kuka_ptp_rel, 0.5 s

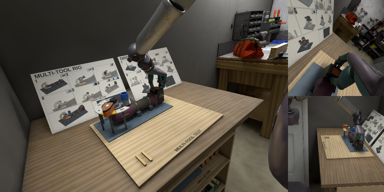R joints 11 72 27 62 107 -67 -58, 683 -85 102, 1 0 -100, 14 -99 0, 33, tips 14 22 124, 23 70 125, 5 70 124, -10 43 56, -22 42 51. Torso joints 855. Base. Camera 106 313 373, 81 -44 -40, -52 -85 -12

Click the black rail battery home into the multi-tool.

PTP_REL {A1 0.48, A2 -2.29, A3 0.62, A4 1.45, A5 0.53, A6 -0.89, A7 -0.54}
GRIP(17.6)
